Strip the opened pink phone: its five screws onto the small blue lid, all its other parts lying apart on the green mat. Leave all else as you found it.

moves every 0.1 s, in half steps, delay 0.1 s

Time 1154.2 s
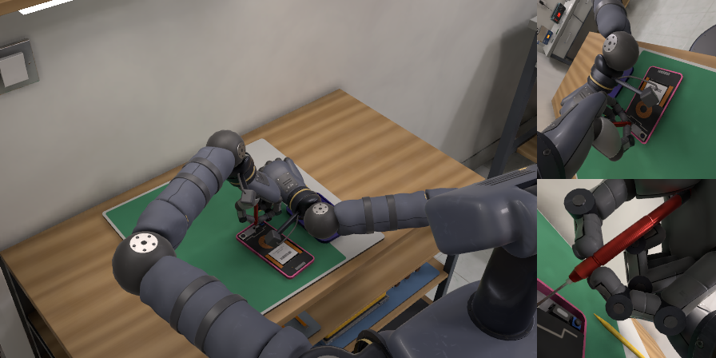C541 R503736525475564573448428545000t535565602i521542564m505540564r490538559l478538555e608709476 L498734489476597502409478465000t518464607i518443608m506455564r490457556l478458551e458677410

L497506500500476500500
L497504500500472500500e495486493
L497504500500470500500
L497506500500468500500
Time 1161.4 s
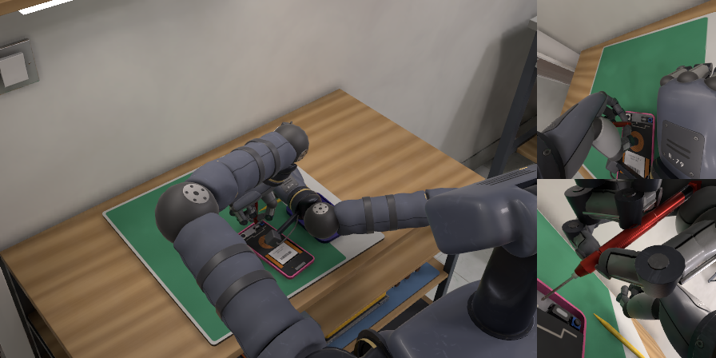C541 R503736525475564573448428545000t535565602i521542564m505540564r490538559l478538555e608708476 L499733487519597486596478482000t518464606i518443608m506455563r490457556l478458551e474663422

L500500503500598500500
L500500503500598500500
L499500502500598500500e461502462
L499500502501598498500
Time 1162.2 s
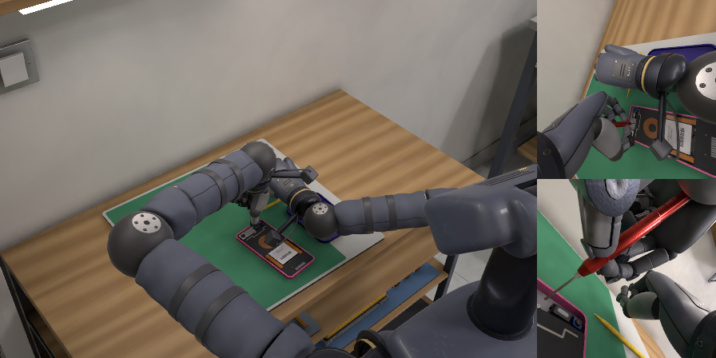C541 R503736525475564573448428545000t535565602i521542564m505540564r490538559l478538555e609709476 L498733488488597479491478403000t518464606i518443608m506455563r490457556l478458551e459665408

L502500501500598500500
L502500501500598500500e499528504
L502502501500600500500
L503502500501598498500
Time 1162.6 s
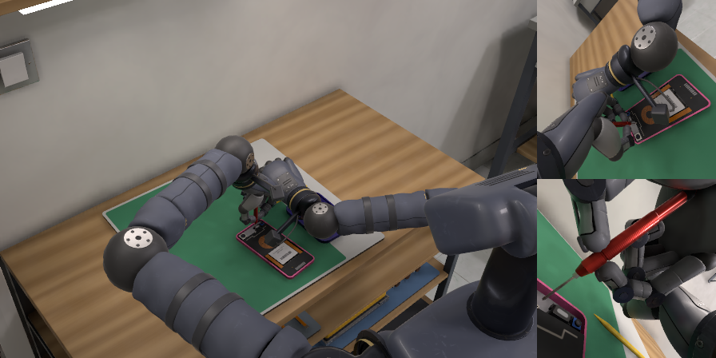C541 R503736525475564573448428545000t535565602i521542564m505540564r490538559l478538555e609709476 L498733488477597492428478434000t518464606i518443608m506455563r490457556l478458551e456671407

L503502500501588498500
L503502500500574500500
L501502498500554500500e519506524
L501502498502536501500
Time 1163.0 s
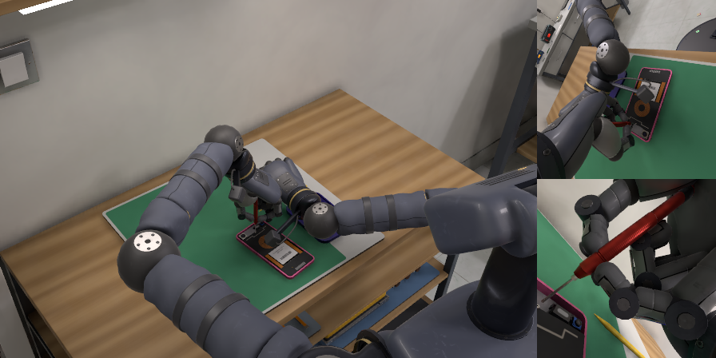C541 R503736525475564573448428545000t535565602i521542564m505540564r490538559l478538555e608709476 L499734489478597507403479488000t518464606i518443608m506455563r490457556l478458551e460678412

L500500500502516501500
L500500500499500502500
L499500502500492500500
L500502500500490500500
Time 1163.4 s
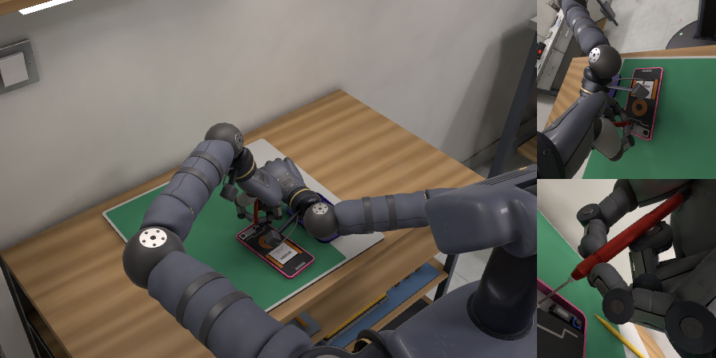C541 R503736525475564573448428545000t535565602i521542564m505540564r490538559l478538555e608708476 L499734489478597509402478497000t518464606i518443608m506455563r490457556l478458551e461678413

L498502499500488500500
L500500500500488500500
L500500500500486500500
L500502500500486500500
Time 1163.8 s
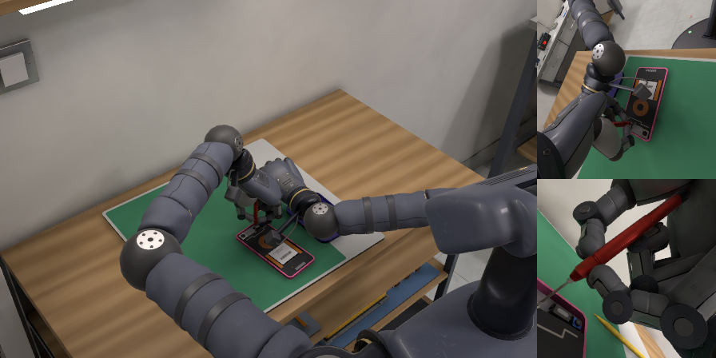C541 R503736525475564573448428545000t535565602i521542564m505540564r490538559l478538555e608709476 L499734489478597507403479488000t518464606i518443608m506455563r490457556l478458551e460678412

L500502500500488500500
L498502499500490500500
hold
hold
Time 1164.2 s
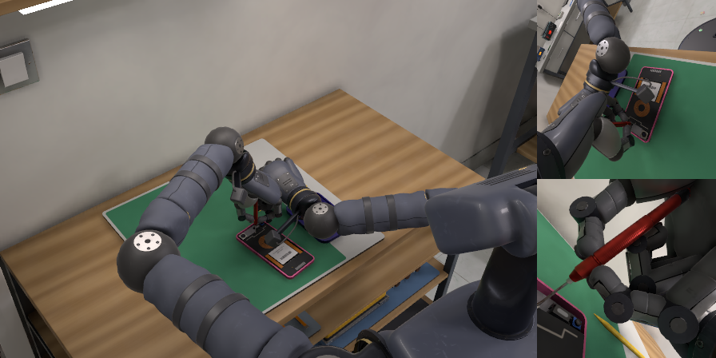C541 R503736525475564573448428545000t535565602i521542564m505540564r490538559l478538555e608708476 L498734489477597505404479480000t518464606i518443608m506455563r490457556l478458551e459678411

L500502500
hold
hold
hold
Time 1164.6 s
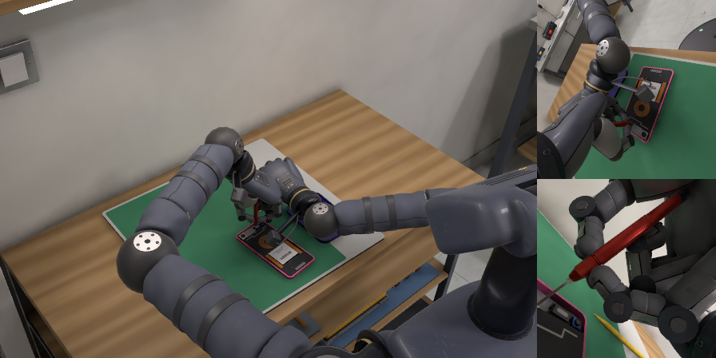C541 R503736525475564573448428545000t535565602i521542564m505540564r490538559l478538555e608708476 L498734489477597505404479480000t518464606i518443608m506455563r490457556l478458551e459678411

L500504500500494500500
L500504500500490500500
L498504499500486500500
L498506499500480500500
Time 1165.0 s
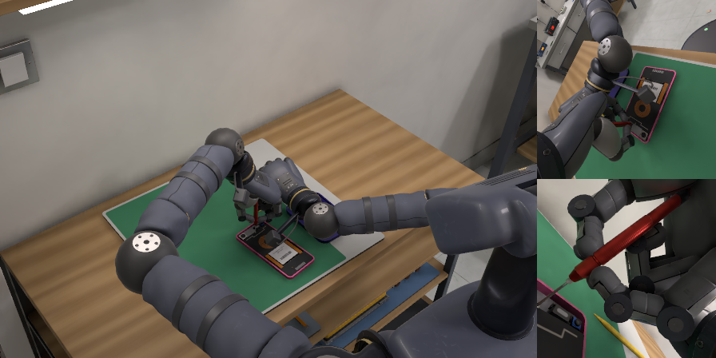C541 R503736525475564573448428545000t535565602i521542564m505540564r490538559l478538555e608708476 L498734489477597504406479475000t518464606i518443608m506455563r490457556l478458551e459678411

L499506502500474500500
L499506502500472500500e495486493
L500506500500470500500
L497504500500470500500
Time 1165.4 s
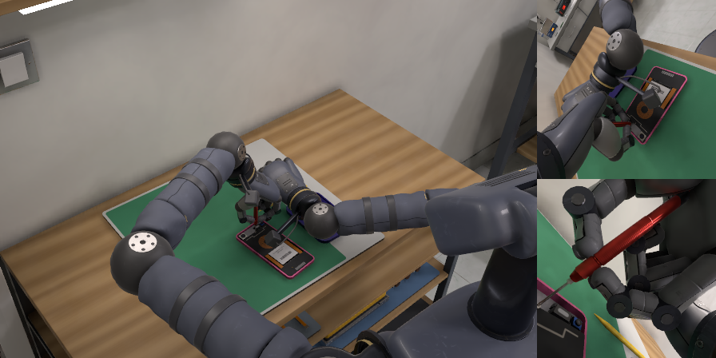C541 R503736524475564573448428545000t535565602i521542564m505540564r490538559l478538555e608709476 L498734489477597500412479457000t518464606i519443607m506455563r490457556l478458551e458676409

L497506500500470500500
L498506499500470500500
L498506499499468502500
L497506500499468502500
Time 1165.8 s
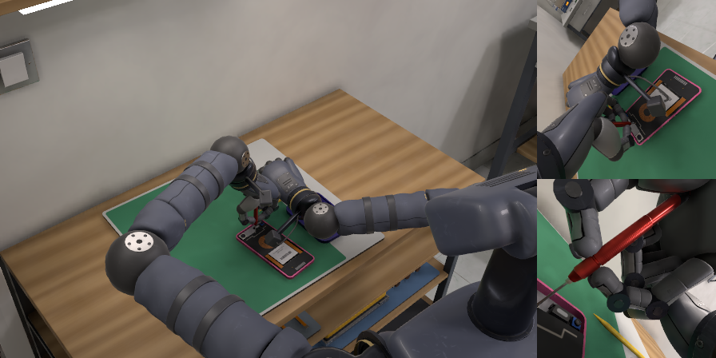C541 R503736524475564573448428545000t535565602i521542564m505540564r490538559l478538555e609709476 L498734489477597495424479439000t518464606i519443608m506455563r490457556l478458551e457674407

L499504502500470500500
L498506499500470500500
L498506499500470500500
L498506499500470500500
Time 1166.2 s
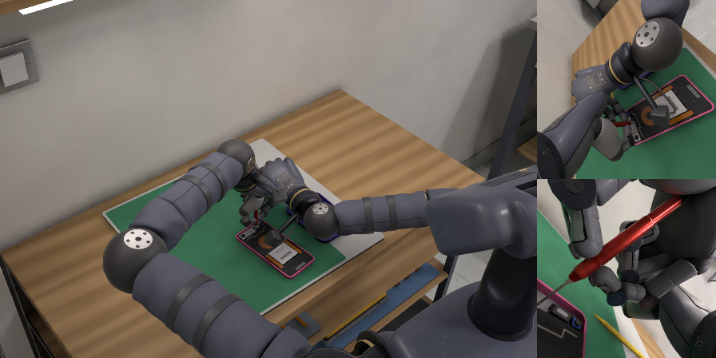C541 R503736524475564573448428545000t535565602i521542564m505540564r490538559l478538555e609709476 L498734488479597489440479423000t518464606i519443608m506455563r490457556l478458551e456672406

L498506499500468500500e501482498
L498506499500468500500
L500506500500470500500
L500504500498470499500
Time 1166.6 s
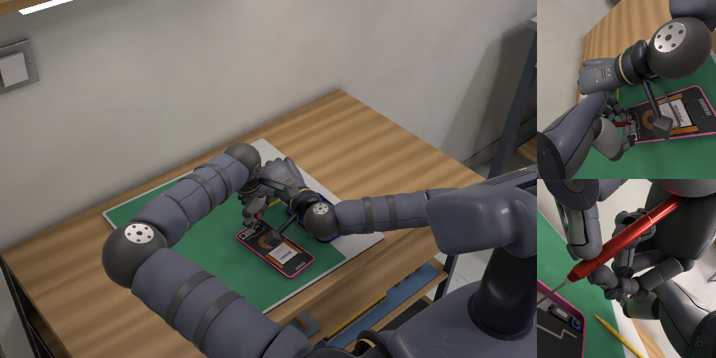C541 R503736524475564573448428545000t535565602i521542564m505540564r490538559l478538555e608708476 L498734488482597485459479411000t518464606i519443608m506455563r490457556l478458551e456669406

L500506500497470500500
L500506500499470502500
L498504499500476500500
L498506499500484500500
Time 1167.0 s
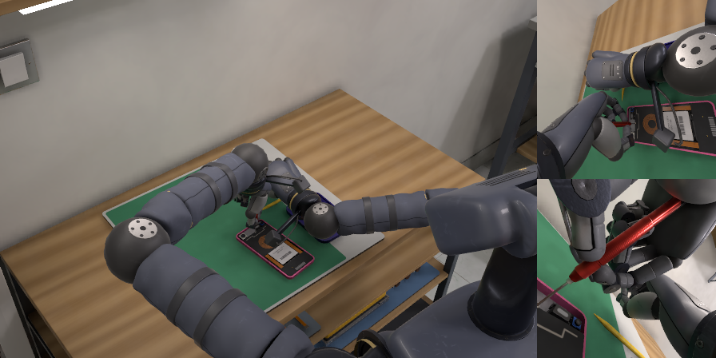C541 R503736524475564573448428545000t535565602i521542564m505540564r490538559l478538555e608709476 L498734488486597481479479405000t518464606i519443608m506455563r490457556l478458551e457667407

L500506500
hold
L500506500500498500500
hold
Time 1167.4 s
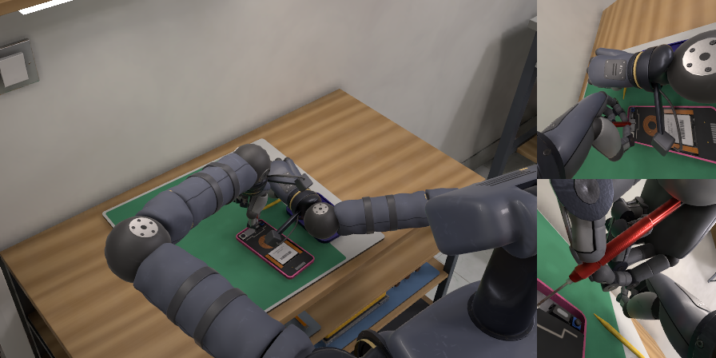C541 R503736524475564573448428545000t535565602i521542564m505540564r490538559l478538555e608709476 L498734488487597481484479404000t518464606i519443607m506455563r490457556l478458551e457667407

hold
hold
L500506500499496502500
L500506500499492502500
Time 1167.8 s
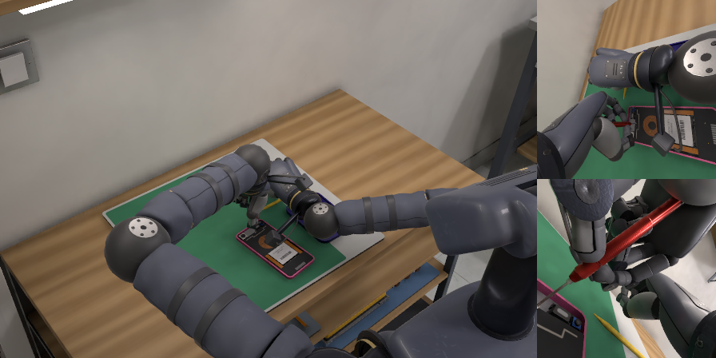C541 R503736524475564573448428545000t535565602i521542564m505540564r490538559l478538555e608709476 L498734488487597481485479403000t518464606i519443607m506455563r490457556l478458551e457667407

L500506500500486500500
L498506499500480500500
L500506497498474499500e508488506
L500506500497472500500
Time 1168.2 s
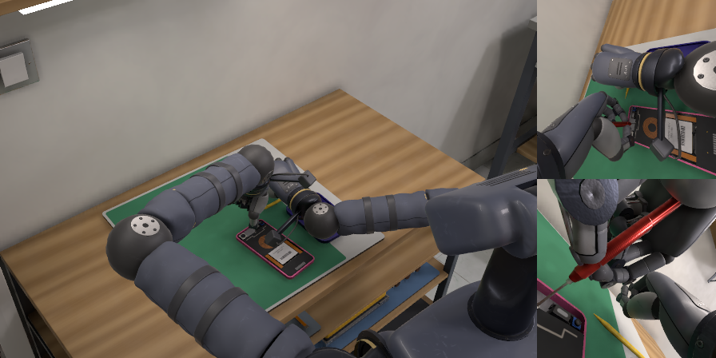C541 R503736524475564573448428545000t535565602i521542564m505540564r490538559l478538555e608709476 L498734488490597480497479402000t518464606i519443607m506455563r490457556l478458551e458666408

L500506500499470502500
L500504497500470500500
L500504497500470500500
L500506500500470500500
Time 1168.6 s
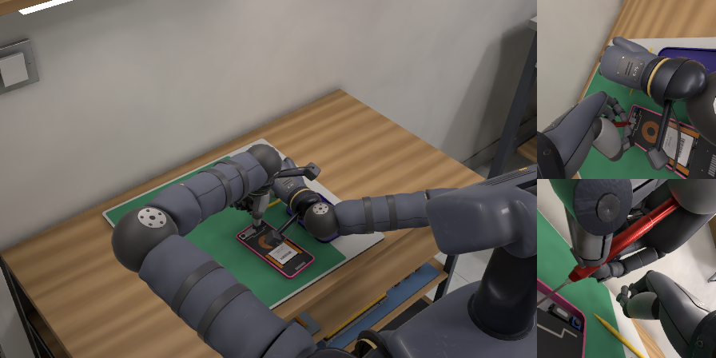C541 R503736525475564573448428545000t535565602i521542564m505540564r490538559l478538555e608709476 L498734487495597477519479404000t518464606i519443608m506455563r490457556l478458551e460664409

L501506498499468502500
L501506498499468502500
L500506500500470500500
L500504500500470500500
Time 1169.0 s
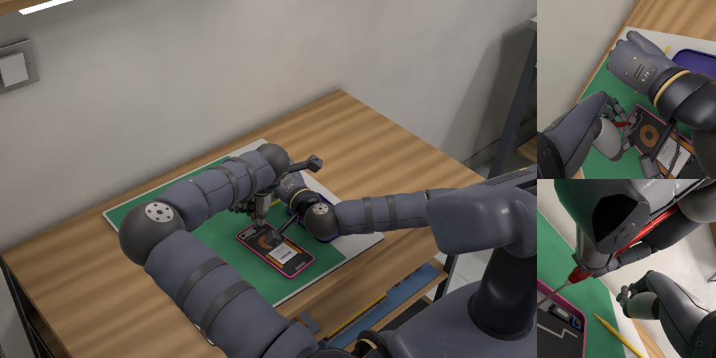C541 R503736524475564573448428545000t535565602i521542564m505540564r490538559l478538555e608709476 L498734487500597477540479411000t517464607i519443608m506455563r490457556l478458551e462663412

L500504500498470499500e514496514
L500504500498470499500
L500504500500468500500
L501504498499468502500
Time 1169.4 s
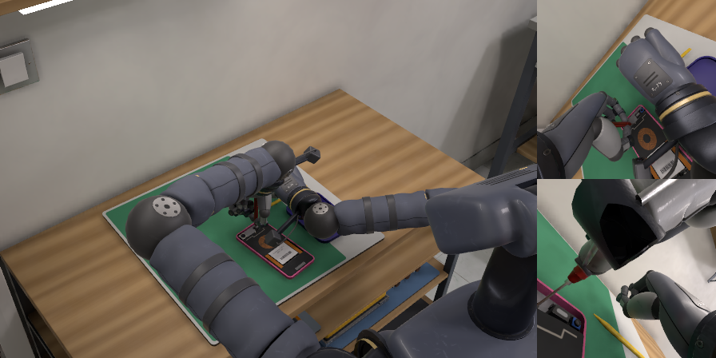C541 R503736525475564573448428545000t535565602i521542564m505540564r490538559l478538555e608708476 L498734487506597477559478422000t517464607i519443608m506455563r490457556l478458551e464662414

L501504498499470502500t500491495i501505499
L500504500500470500500
L500504500500470500500e515496513
L503500500500470500500
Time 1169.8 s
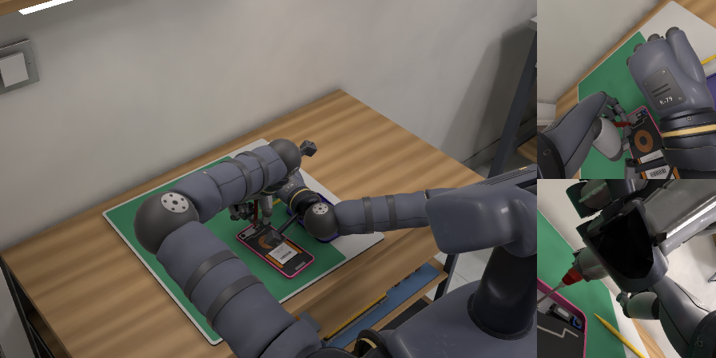C541 R503736525475564573448428545000t535565602i521542564m505540564r490538559l478538555e608708476 L499735487511597479575478438000t517464607i519443609m506455563r490457556l478458551e467663416

L503498500500470500500
L500500500500470500500
L500500500500470500500
L501500498500470500500
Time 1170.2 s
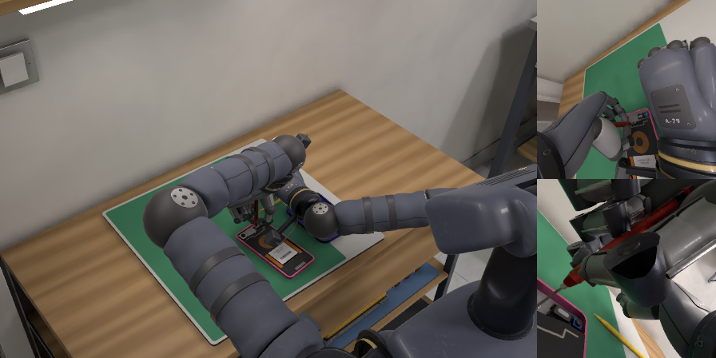C541 R503736525475564573448428545000t535565602i521542564m505540564r490538559l478538555e608709476 L499735487515597482587478457000t517464607i519443609m506455563r490457556l478458551e470662419

L501500498500470500500
L501500498500470500500
L500500500500470500500
L500500500499470502500e515498510
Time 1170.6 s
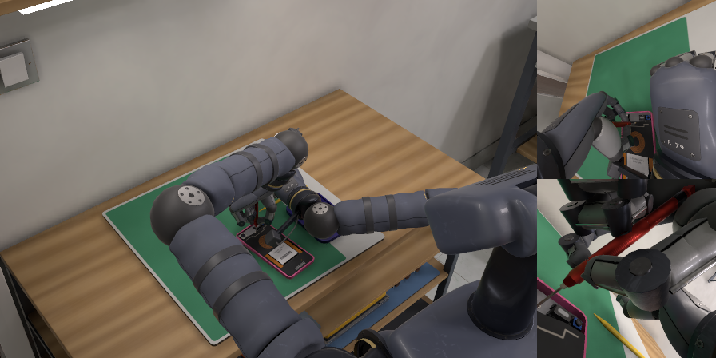C541 R503736525475564573448428545000t535565602i521542564m505540564r490538559l478538555e608708476 L499735487519597486595478478000t517464607i519443609m506455563r490457556l478458551e472663421

L501500498499470502500
L501500498500470500500
L501500498500472500500
L500500500500472500500
